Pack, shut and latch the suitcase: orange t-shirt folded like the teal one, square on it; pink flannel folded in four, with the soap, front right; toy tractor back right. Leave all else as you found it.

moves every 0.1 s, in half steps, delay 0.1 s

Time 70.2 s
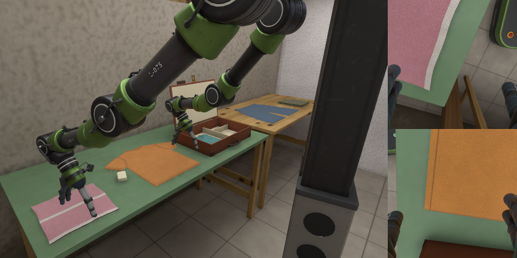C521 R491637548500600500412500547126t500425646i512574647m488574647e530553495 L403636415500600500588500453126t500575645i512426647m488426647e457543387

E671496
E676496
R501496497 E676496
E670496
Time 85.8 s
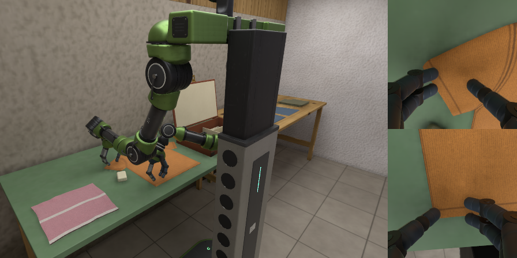C521 R459659499501600500568499573030t500476645i512523646m488523646e554621527 L390659537498600497568503573037t500528646i512474647m488474647e447610473

L503504500
hold
hold
L501498499
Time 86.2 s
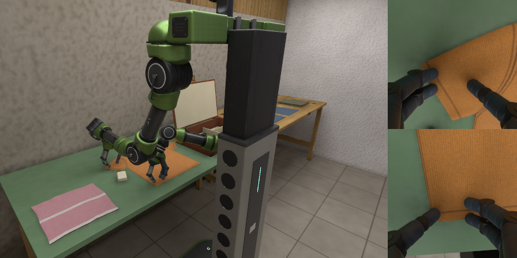C521 R459661499501600500568499573030t500476645i512523646m488523646e554621527 L390661537498600497568503573037t500528646i512474647m488474647e447611473

hold
R501502499 L501502499
R501504499 L501504499
R501506499 L501506499
R503506500 L501504499
R503506500
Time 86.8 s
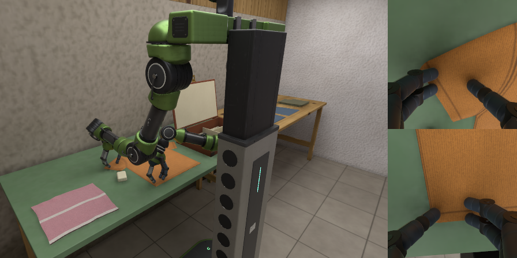C521 R459661499501600500568499573030t500476645i512523646m488523646e554621527 L390662537498600497568503573037t500528646i512474647m488474647e448611473

R503506500 L503502500
R501506499 L503502500
R501506499 L503504500
R501506499 L501506499
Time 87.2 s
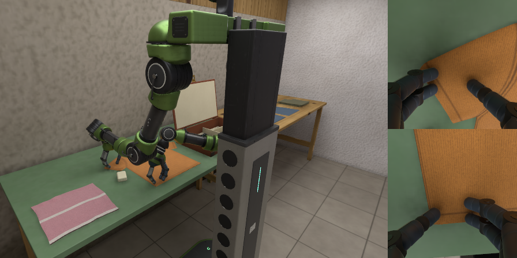C521 R459663499501600500568499573030t500476645i512523646m488523646e554621527 L390662537498600497568503573037t500528646i512474647m488474647e448611473

R503508500 L501506499
L501506499
hold
hold
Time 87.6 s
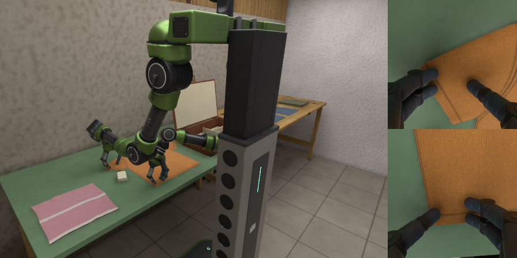C521 R459663499500600500568500573030t500476645i512524646m488523646e554621527 L390663537498600498568503573036t500527645i512474647m488474647e447611473

Rt500501500i500498500m500498500 Li500501500m500501500
Rt500506498i500496499m500496499 Lt500495499i500505499m500505499
R503504500t500513496i500490498m500491498 Lt500490498i500509498m500509498
Rt500518493i500487496m500487496 L501504499t500487496i500511497m500511497
R501504499t500516493i500486496m500487496 Lt500487496i500511497m500511497
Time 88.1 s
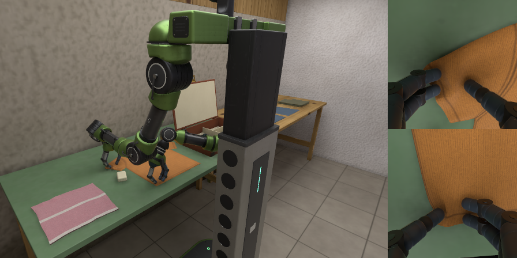C521 R459663499501600500568499573012t500487642i512516644m488516644e555621527 L390663537498600498568503573021t500519643i512481645m488481645e447611473

Rt500510497m500491498 Lt500491497i500508498m500508498
Rt500501502i500497501m500497501 L501500499t500497500i500503500m500503500
R501502499t500496504i500502502m500501502 L503500500t500502502i500500501m500500501
R503504500t500495504i500502502m500502502 L501502501t500504503i500498502m500498502
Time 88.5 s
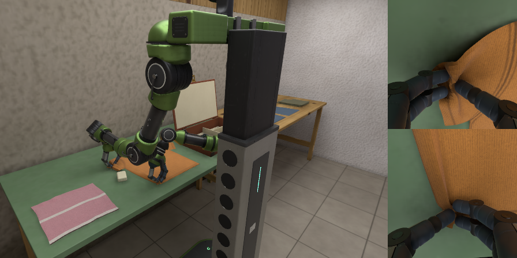C521 R459664499501600500568499573000t500494641i512509643m488510644e555621527 L390663537498600497568503573008t500512642i512487644m488487644e448611473

Ri500502502 Lt500504503i500498502m500497502
Rt500496502i500503502m500503502 L501504499i500498501
Rt500496502 Li500498501
Ri500504502m500503502 L501506499t500503502
Rt500495502i500505502m500504502 Lt500504502i500497501m500497501
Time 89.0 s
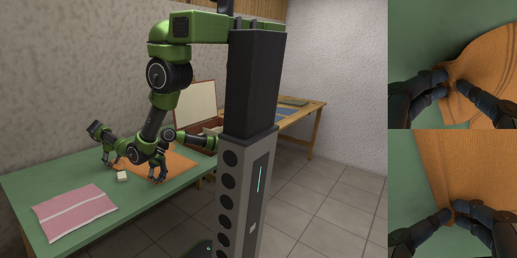C521 R459663499500600500568500573003t500490643i512510644m488510644e554621527 L390663537498600498568503573011t500513643i512486645m488486645e447611473

Rt500493502i500507502m500506502 Lt500506502i500495501m500495501
Rt500491502i500508502m500508502 Lt500508502i500494501m500494501
R503506500t500491502i500508502m500508502 L501506499t500508502i500494501m500494501
R503506500t500492502i500507502m500508502 Lt500509502i500495501m500495501
R503506500t500495502i500505502m500505502 Lt500505502i500498501m500497501
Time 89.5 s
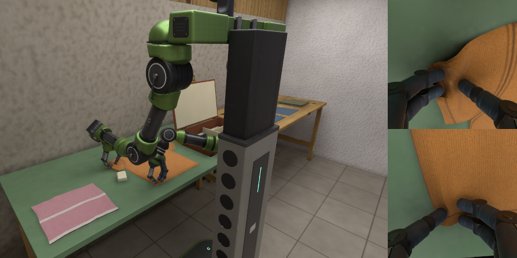C521 R459663499500600500568500573015t500483644i512515645m488515645e554621527 L390663537498600498568503573019t500517644i512481646m488481646e447610473

Rt500500501i500501501m500501501 L504504499t500499501i500503500m500502500
R503504500t500506498i500496499m500496499 Lt500493498i500507498m500507498
Rt500511496i500492498m500492498 Lt500488496i500511497m500511497
Rt500513494i500490496m500490496 L501506499t500487494i500511496m500511496
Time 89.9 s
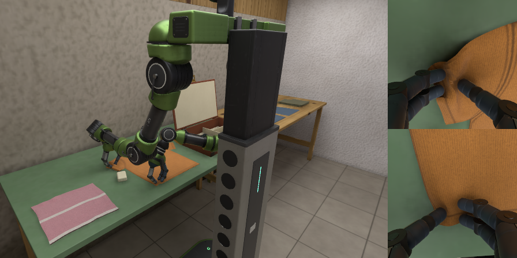C521 R459663499500600500568499573008t500488643i512513645m488513645e554621527 L390663537498600497568503573008t500511642i512486645m488486644e448611473

R503504500t500513494i500489496m500489496 Lt500490496i500509497m500509497
Rt500507497i500493498m500493498 Lt500496499i500504499m500504499
R503502500t500503500i500496500m500497500 Lt500501502i500500501m500500502
Rt500501501i500498500m500498500 L501502499t500503503i500498502m500498502
R501504499t500500501i500499500m500500501 L501504499t500504503m500497502
R501506499t500498502i500500501m500501501 Lt500504503i500498502m500497502
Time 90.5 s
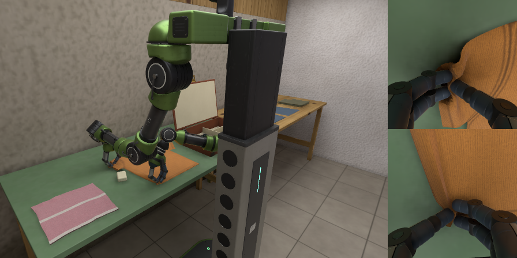C521 R459664499500600500568499573000t500492642i512508644m488508644e555621527 L390663537498600497568504573000t500507642i512491644m488491644e447611473

Rt500497502i500501501m500502501 Lt500504502i500497502
Ri500502501 Lt500504502m500497502
Rt500498501m500502501 Lt500505502
Rt500499501i500501501m500501501 Lt500506503i500496502m500496502
R503504500t500503499i500497500m500498500 L501504499t500502501i500499501m500498501
Rt500508496i500493498m500494498 Lt500499500i500501500m500501500
Rt500509496m500493498 Lt500497499i500503499m500502499
Rt500510495i500492497m500492497 Lt500495499i500504499m500504499
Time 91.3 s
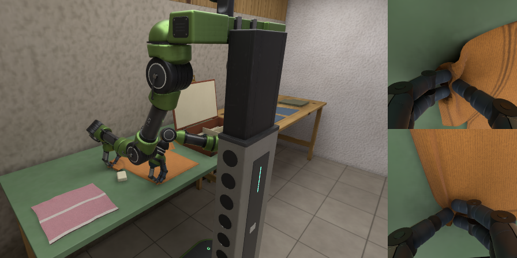C521 R459664499500600500568499573000t500493642i512507644m488507644e555621527 L390663537498600497568504573000t500507643i512491645m488491645e447611473

R501506499t500513494i500490496m500490496 L503506497t500490495i500509497m500508497
Rt500516491i500487494m500487494 Lt500484491i500513494m500513494
R501504499t500521487i500482491m500483491 Lt500478486i500518491m500518491
Rt500521486i500481490m500482491 L501504499i500518491m500518491
Rt500521487 Li500518491
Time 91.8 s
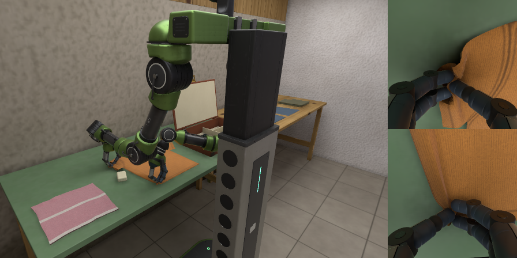C521 R459664499500600500568499573000t500495641i512506644m488505643e554621527 L390664537498600497568504573000t500504641i512494644m488494643e448611473

L501504499
R501506501
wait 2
R501502499 L501502499
R499500496 L500498497501500499500
R495496494 L499488496
R493490493 L496478493503498497500
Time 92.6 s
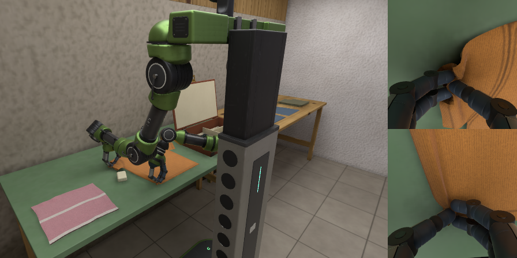C521 R458663499501600500568499573000t500495641i512506644m488505643e554621527 L390663537498600498568503573000t500504641i512494644m488494643e447611473

R495484491500498503500 L497466494
R495478491498498504500 L499460496
R496478493494498505500 L501458499497500503500
R497478494493500507500 L501458501494500505500
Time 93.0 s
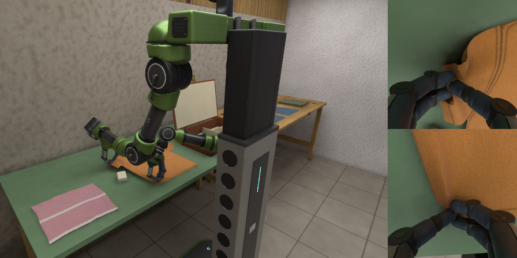C521 R457660497499600499568501574000t500496641i512506644m488505643e553621527 L389657536499600499568502574000t500504641i512494644m488494643e447610472

R500480497491500508500 L506460503493500507500
R501484499493500507500 L506464503493500507500
R501488499494500505500 L506474503
R501492499 L504482502497500503500
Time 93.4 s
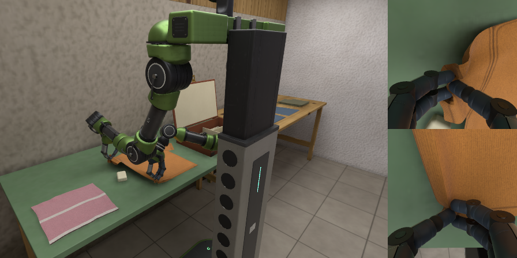C521 R457658497495600495567507573000t500496641i512506644m488505643e555621527 L389651536495600495568507573000t500504641i512494644m488494643e447610474

hold
L503496500499500501500
hold
hold
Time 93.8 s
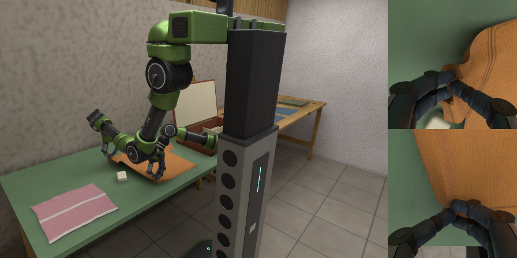C521 R456657497494600494567508573000t500496641i512506644m488505643e555621527 L389650537494600494567509573000t500504641i512494644m488494643e447610474

L501498499
hold
R503498500499500501500 L504494502499500501500
R504496502497500503500 L508492506
R506496503496500504500 L514486515496500504500
R508494506493500507500 L521480522494500505500
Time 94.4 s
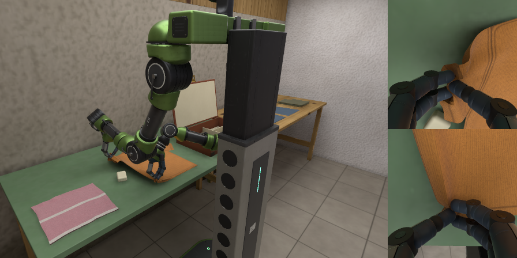C521 R457657497494600493567509573000t500496641i512506644m488505643e556621527 L390649537494600493567510573000t500504641i512494644m488494643e447610475

R511494509491500508500 L527476526491500508500
R512494510490500510500 L532474531490500510500
R512492510490500510500 L533476532490500510500
R512494510490502510500 L533478535490502510500
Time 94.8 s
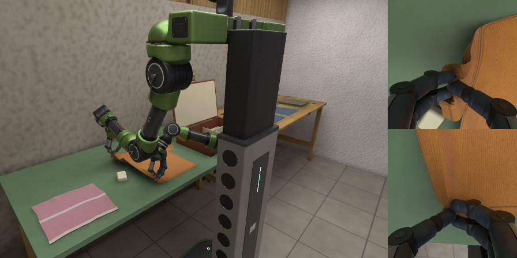C521 R458656498489599488567517573000t500496641i512506644m488505643e561621528 L394646542489599488567517572000t500504641i512494644m488494643e449609478

R512494510490502510500 L533482532490500510500
R511496512488500511500 L533484532488500511500
R512496510488500511500 L533488532488500511500
R512498510488500511500 L534490534490500510500
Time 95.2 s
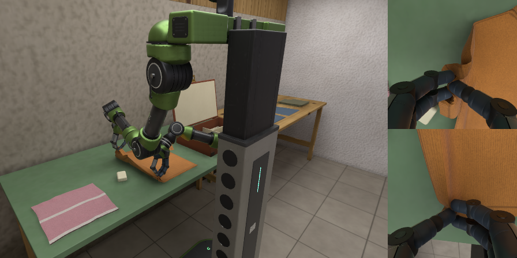C521 R460655500483597481566525571000t500496641i512506644m488505643e567620528 L399643547483597481566525571000t500504641i512494644m488494643e452608483

R512500510490500510500m500483491 L534494534490502510500
R512500510490500510500 L533496532491500511500
R514500512490500510500 L533500532491500511500
R514502512488500511500 L533504532490500510500
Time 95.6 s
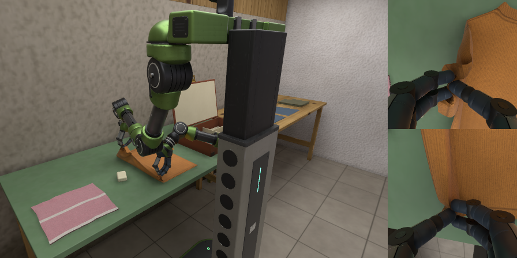C521 R461655502477594475564534569000t500496641i512506644m488505644e572620527 L405642553477594475564534569000t500504641i512494644m488494643e454607487

R514502512488500511500 L533508532490500510500
R514504512488500511500 L533510532490500510500
R514506512490500510500 L533516532490500510500
R514506512490500510500 L533518532490500510500
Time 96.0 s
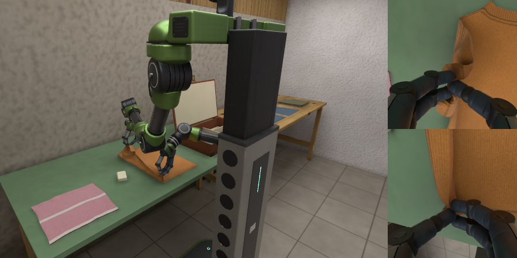C521 R464655504471590469562543566000t500496641i512506644m488505644e577619525 L410643559472591469562542567000t500504641i512494644m488494643e457606492

R514506512490500510500 L533522532491500511500
R514506512488500511500 L532522531493500510500
R514506512488500511500 L530524529493502510500
R514508512488500511500 L529524528491502508500
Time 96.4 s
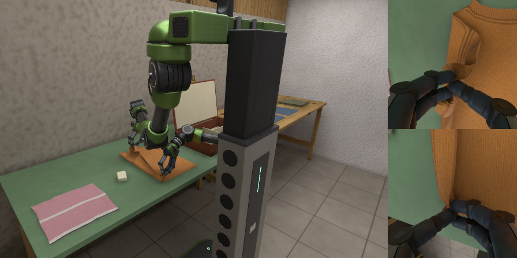C521 R466656506466586463559551563000t500496641i512506644m488505644e581618523 L416647565466587464559549564000t500504641i512494644m488494643e459604496

R512508510491500511500 L527526526493500507500
R511508509493500510500 L525528526493500507500
R511510509491500508500 L526532525494500505500
R511510509491500508500 L523532522494500505500
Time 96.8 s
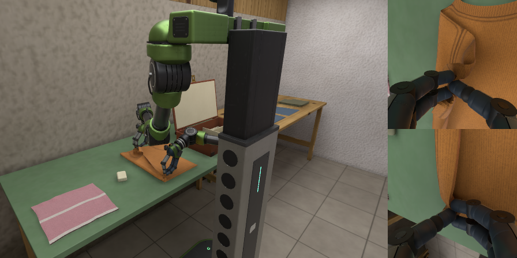C521 R468658508461582458556558560000t500496641i512506644m488505644e583617520 L420652569463583459557555561000t500504641i512494644m488494643e461601501

R511510509491500508500 L522530520
R510510507493500507500 L518528516498500504500
R507508504494500505500 L512522510
R504506502496500504500 L508516506500500503500
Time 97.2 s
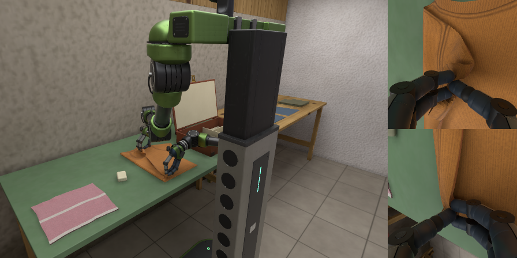C521 R469659510457578454553563557000t500496641i512506644m488505644e584616518 L423658573461581457555558560000t500504641i512494644m488494643e463599504

L504508502
hold
hold
hold
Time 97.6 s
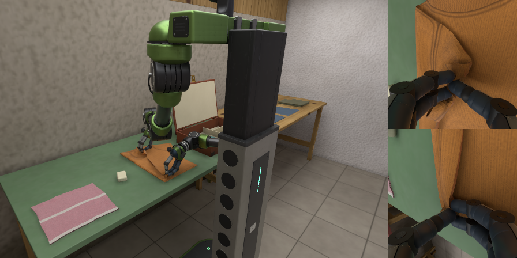C521 R469660511456576453552565556000t500496641i512506644m488505644e584616518 L424659574460581457555559560000t500504641i512494644m488494643e463598505

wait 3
L497500497
hold
R500500497
hold
L501498499
hold
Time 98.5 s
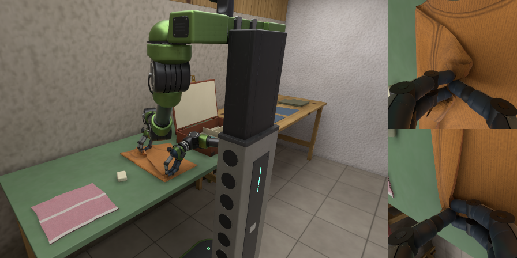C521 R469660511456576453552565556000t500496641i512506644m488505644e584616518 L424660574460581457555559559000t500504641i512494644m488494643e463598505

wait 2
R499498499t500518489i500483492m500485492 Lt500481488i500516492m500515492
Rt500513493i500487494m500489495 L500498497t500486492i500511495m500511495
Rt500511495i500489496m500491496 Lt500488494i500509496m500509496
Rt500506497i500493497m500495498 Lt500493497i500506498m500505498
Rt500496502i500502500m500504501 Lt500504501i500497501m500497501
R500498497t500489504i500508502m500510503 L501498499t500511504i500491503m500491503
Rt500487504i500509502m500510502 L501496499t500513504i500490503m500490503
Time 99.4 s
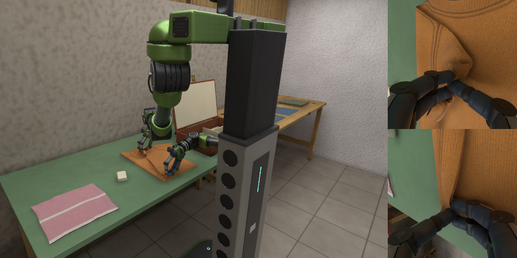C521 R469660511456576453552565556000t500494642i512508645m488507645e584616518 L424659574460581457555559560000t500506642i512493644m488493644e463599505

Rm500508502
Rt500496501m500503501 Lt500504501i500497501m500497501
Ri500501500m500501500 Li500499500
Rt500498500i500503500m500503500 Lt500502500i500498500m500498500
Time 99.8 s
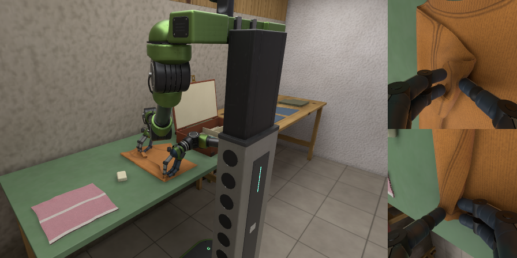C521 R469660510456576453552565556016t500483646i512516647m488516647e584616518 L424659574460581457555559560016t500517646i512484647m488484647e463598505

R501498499
Ri500502500m500502500
hold
Rt500498500i500502500m500502500 L501498499t500503500i500497500m500497500
R501496499503500497500 L503496500501500499500
R504494502507500493500t500497500i500503500m500503500 L506492503504500496500t500503500i500497500m500497500
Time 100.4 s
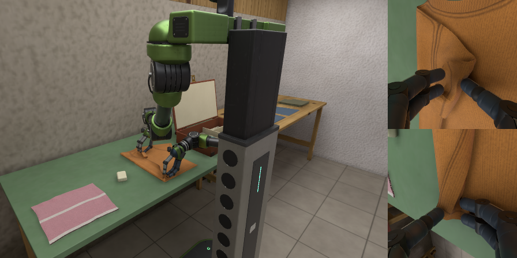C521 R469659511456577453552564556022t500480645i512519647m488519647e584616518 L424659574460581457555559560023t500521646i512481647m488481647e463598505

R510490507510500490500t500498500 L511488509506500492500t500503500i500496500m500496500
R515486513513498488500t500498500i500502500m500502500 L515484513507502490500t500503500
R519484518513500488500 L521480519510500490500t500504500i500496500m500496500
R521482522515500486500 L523480522510500490500
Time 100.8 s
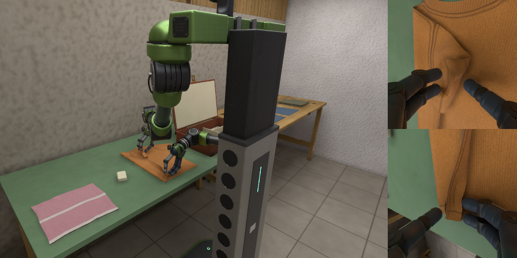C521 R471657513461582458556557560026t500478646i512521647m488521647e584616518 L426657576464585461558553562030t500524646i512477647m488477647e463598505

R523482525517500484500 L523478522513500488500
R525480526520500481500 L523478522517500484500
R526478528522500479500 L523476522520500481500
R529476528522500479500 L523476522520500481500
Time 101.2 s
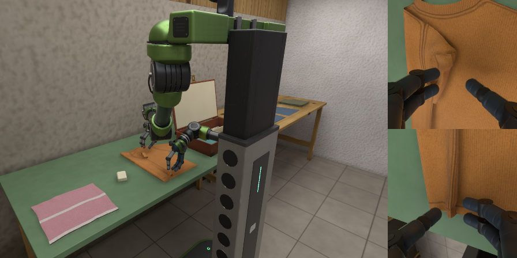C521 R476655518470590468561544566027t500477646i512521647m488521647e584616517 L431653581472591469562542566034t500526646i512475647m488475647e463599504

R533474532522500479500 L525474523520500481500
R536474535523500478500 L526474525520500481500
R538474538523500478500 L529472528522500479500
R538472541523500478500 L529472528520500481500
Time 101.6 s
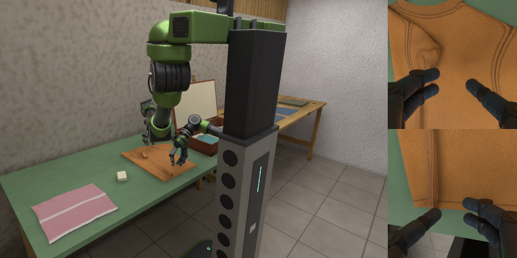C521 R482650524482596480566527571027t500477646i512521647m488521647e583617517 L436649586482597481566526570034t500526646i512475647m488475647e462600503

R537474539520500481500 L526472528519500482500
R534476536519500482500 L523474525517500484500
R527482526515500486500 L518480519513500488500
R519486518510500490500 L514486512509500492500
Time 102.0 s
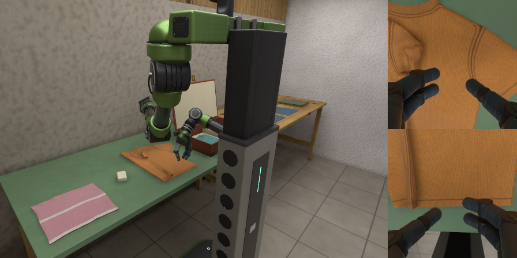C521 R488646531492599491568512573027t500477646i512522647m488521647e581617517 L440645591492599491568512572034t500526646i512475647m488475647e461600503

R511492509
L504496502
hold
L501498499
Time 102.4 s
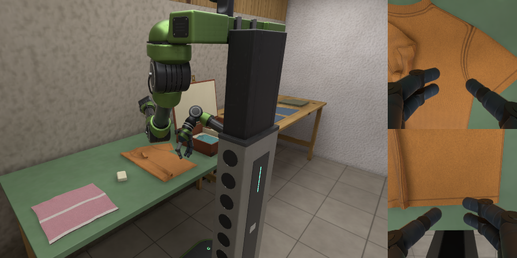C521 R490645533494600493568509573027t500477646i512522647m488521647e581617517 L441644592494600493568510572034t500526646i512475647m488475647e461600503

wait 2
R503500500 L504498502501500499500
R506500503501500499500 L508498506
R511500506 L515500516503500497500
R517500512504500499500 L520502525
R521504516504500499500 L527504532503498497500
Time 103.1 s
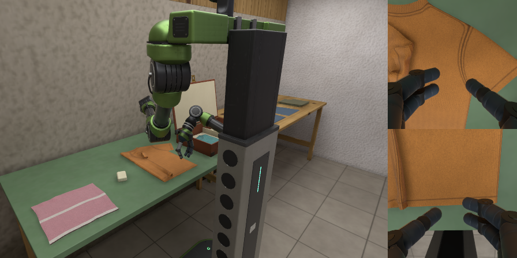C521 R491646534495600494568508573027t500477646i512521647m488521647e581617517 L443644594495600494568508572034t500526646i512475647m488475647e462599504

R522508518504500496500 L531506536506498497500
R521510519504500496500 L534508536506500497500
R521512519504500496500 L531510536506500497500t500499500
R519514518504500496500 L530514532504500496500
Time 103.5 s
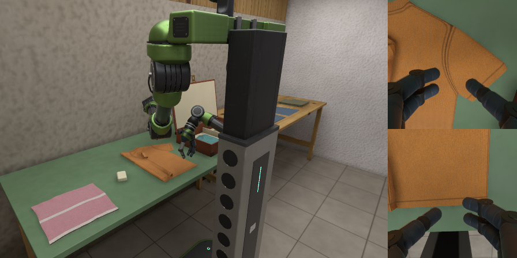C521 R494647537496600496568505573027t500477646i512521647m488521647e582616514 L448646601496600496568505573034t500526646i512475647m488475647e463596508

R519518515504500496500 L527516529504500496500
R517518515504500496500 L526518528506500495500
R515520513504500496500 L525520526i500501500m500501500
R514520512506500497500 L523522525506500497500
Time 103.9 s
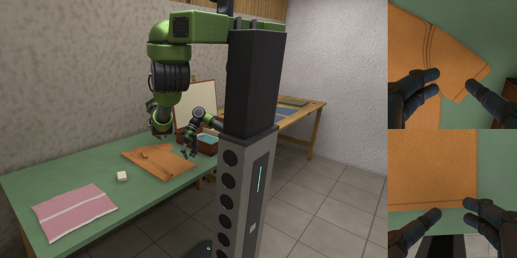C521 R498650541499600498568502573027t500477646i512522647m488521647e583616512 L453649606499600498568502573033t500525646i512475647m488475647e464593511

R512524510 L523524522
R511528509503500497500 L521532519
R510532507503500497500 L518536516
R506534503 L512536510500498500500
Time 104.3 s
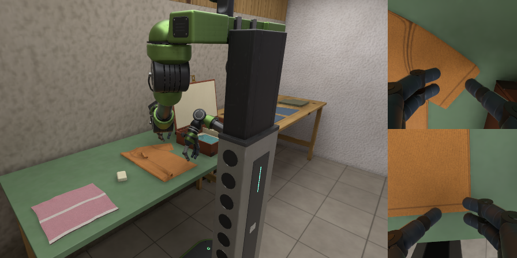C521 R500655543500600500568499573027t500477646i512522647m488521647e584615511 L457654611500600500568500573032t500525646i512476647m488476647e465590514

R503532500 L507534504
R501526499 L503524500
R500518497 L500516497
L500508497
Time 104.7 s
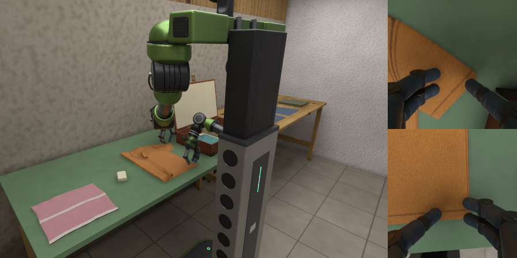C521 R500660543501600501568498573027t500477646i512522647m488521647e585615510 L458660612500600499568501574032t500525646i512476647m488476647e465588516

hold
hold
hold
R500500497 L500500497
R500502497
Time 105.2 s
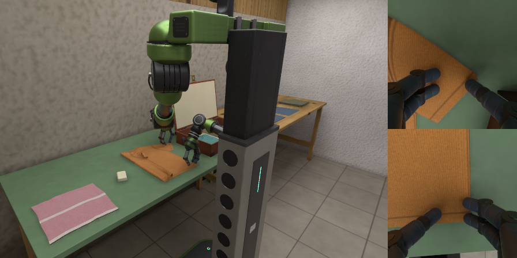C521 R500661543501600501568498573027t500477646i512522647m488521647e585615510 L458661612500600500568500574032t500525646i512476647m488476647e465588516

R501504499 L500502497
R500506500 L500504497
R500506500 L500504497
R500506497 L500506497
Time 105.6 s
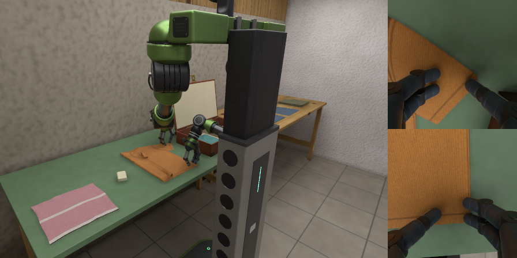C521 R500662543501600501568498573027t500477646i512521647m488521647e585615510 L458662612500600500568500574032t500525646i512476647m488476647e465588516

R500506497 L500504497
R500506497
R500506497 L500500497
L500502497
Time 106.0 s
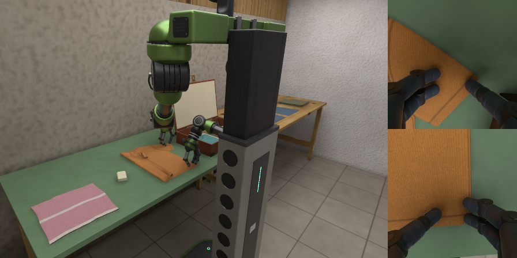C521 R500663543501600501568499573026t500478645i512522647m488522647e585615510 L458662612500600500568500574032t500525646i512476647m488476647e465588517

Rt500499500
hold
Rt500498501
R501504499 Li500500499
Lt500499499
Rt500498501m500501500
Lm500500499
hold
Rt500497501
Lt500501500m500499500
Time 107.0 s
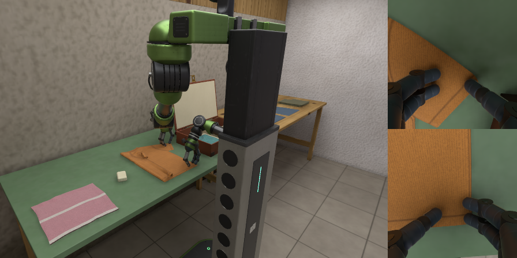C521 R500663543500600501568499573027t500478645i512521647m488522647e585615510 L458663612500600500568500574032t500525645i512476647m488476646e465587517

Lt500501501i500500501
hold
Lt500499500i500501500m500501500
Lt500494499i500504499m500504500
hold
Rt500497502 L501502499t500497499
Rt500496502 Lt500499500
L501502499i500501500
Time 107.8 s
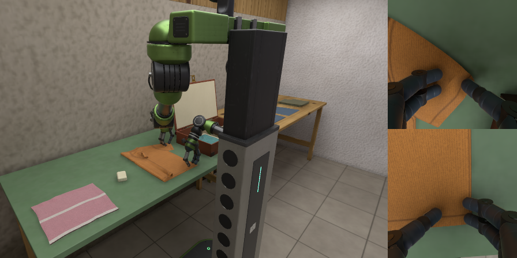C521 R500663543500600501568499573027t500478645i512521647m488522647e585615510 L458663612500600500568500574024t500520644i512479646m488479646e465587517

L500502497t500501500
R500504497t500496501 Lt500501501
Rt500499500 L500504497i500500501m500500501
Rt500504499i500497499m500497499 Lt500502501
Rt500507498i500495499m500495499 Li500499501m500499501
Rt500510497i500493498m500493498 L500504497t500503500m500499500
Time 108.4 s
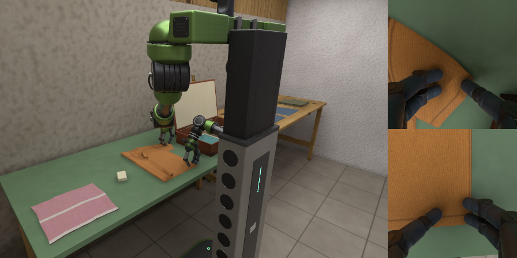C521 R500663543500600501568499573024t500479645i512520646m488521646e585615510 L458663612500600500568500574023t500520645i512480646m488479646e465587517

Rt500510497i500492498m500492498 Lt500501500i500500501m500501500
Rt500511496i500491497m500491497 L500502497t500501501
R500502500t500506498i500494499m500494499 Lt500498500i500502500m500502500
R500502500t500501500i500498500m500498500 L500504497t500494499i500505499m500505499
